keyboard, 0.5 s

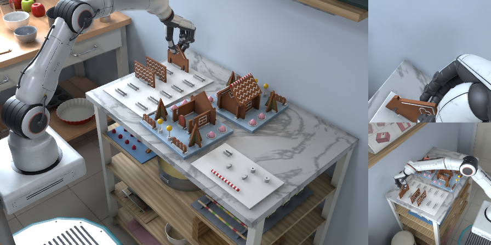R -20 927 1757, 0 100 0, 73 0 68, 20, tips 21 46 177, 34 87 178, 9 87 178, -14 57 94, -31 55 85. Base. Camera 1031, 1 61 79, 100 -1 0

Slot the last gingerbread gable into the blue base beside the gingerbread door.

> x17 thumb 0 9 0 index 0 -11 1 middle 0 -9 0
